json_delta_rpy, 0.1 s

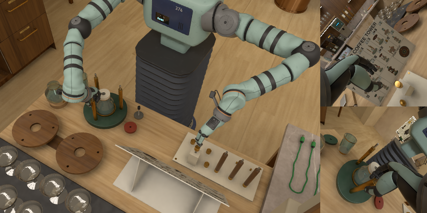R 473 -133 151, 0 1 -100, -100 -4 0, 23, tips 13 22 105, 18 57 105, 4 57 106. L 421 357 231, 0 0 -100, -98 21 0, 30, tips 10 -18 104, 17 -61 106, 3 -61 105. Base. Camera 1005 438 1115, -56 -26 -79, -51 85 8

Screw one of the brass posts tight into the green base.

{"right": {"grip": 0.17, "thumb": {"thumb_x": 0.0, "thumb_y": 2.0, "thumb_z": 0.0}, "index": {"index_x": 0.0, "index_y": -2.0, "index_z": 0.0}, "middle": {"middle_x": 0.0, "middle_y": -3.0, "middle_z": 0.0}}}
